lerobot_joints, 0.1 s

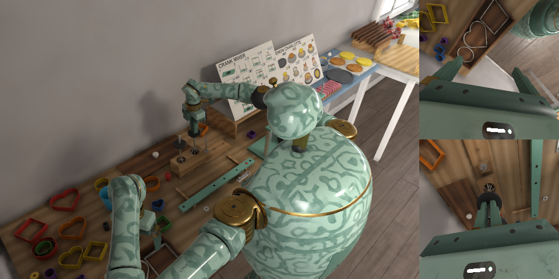R joints 98 4 -105 38 -108 100 97, 624 -99 1027, 0 0 -100, -100 8 0, 7. L joints 91 103 -69 137 -122 126 -70, 256 416 1117, -1 1 -100, -86 -50 0, 110. Torso joints 372. Base. Camera -271 621 1943, 56 -51 -65, -67 -74 0
{"right_j1.pos": 98.5, "right_j2.pos": 3.6, "right_j3.pos": -104.8, "right_j4.pos": 38.1, "right_j5.pos": -107.6, "right_j6.pos": 100.3, "right_j7.pos": 97.0, "right_grip.pos": 7, "left_j1.pos": 91.1, "left_j2.pos": 103.3, "left_j3.pos": -69.0, "left_j4.pos": 136.8, "left_j5.pos": -121.8, "left_j6.pos": 126.3, "left_j7.pos": -69.7, "left_grip.pos": 100, "t1.pos": 372.3, "forward.pos": 0.0, "left.pos": 0.0, "turn_left.pos": 0.0}

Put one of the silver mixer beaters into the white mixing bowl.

{"right_j1.pos": 101.9, "right_j2.pos": 3.9, "right_j3.pos": -105.1, "right_j4.pos": 38.8, "right_j5.pos": -107.1, "right_j6.pos": 103.6, "right_j7.pos": 95.6, "right_grip.pos": 0, "left_j1.pos": 91.1, "left_j2.pos": 103.4, "left_j3.pos": -69.0, "left_j4.pos": 136.8, "left_j5.pos": -121.8, "left_j6.pos": 126.2, "left_j7.pos": -69.7, "left_grip.pos": 100, "t1.pos": 372.3, "forward.pos": 0.0, "left.pos": 0.0, "turn_left.pos": 0.0}
